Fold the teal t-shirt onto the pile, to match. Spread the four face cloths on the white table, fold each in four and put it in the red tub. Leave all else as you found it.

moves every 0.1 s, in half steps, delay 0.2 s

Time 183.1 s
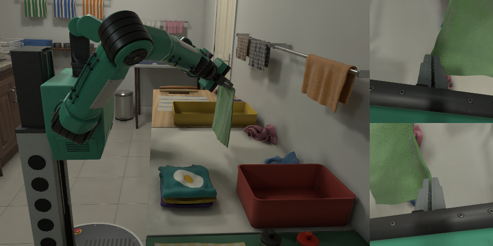C520 R546571538565549557557418506003e468520427 L541571588576550458443582494002e436538680

R547524524497502505500e558534525 L547524524502496509500
R549530525496504507500 L551528525502496509500
R545534526496504507500 L547534524502496507500
R541538525496504507500 L541536525502496507500
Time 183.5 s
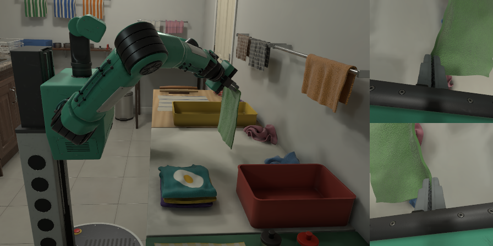C520 R555575542564553555560421507003e479526433 L550576593574554460439579494002e441540678

R537542524496504509500 L538540522502494509500
R530546520498504510500 L532546521502494509500
R525550517498504510500e533516539 L527550517502496509500
R521556516496504509500e531516541 L523556516503496511500
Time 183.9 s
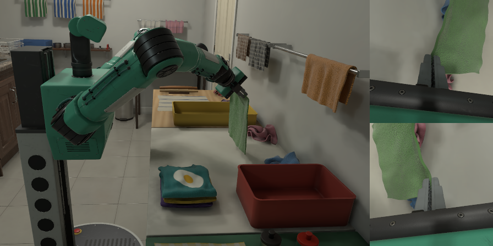C520 R565584548562559551566425507003e487530441 L559584598572558463435576492002e447543677

R516560517496504509500e531520539 L517558515503496511500e531534500
R506560510496502507500 L506558510502496509500
R493556502496502507500e527532507 L493556504502498507500
R470550495497502505500e523536491 L472550497502498507500e504518507
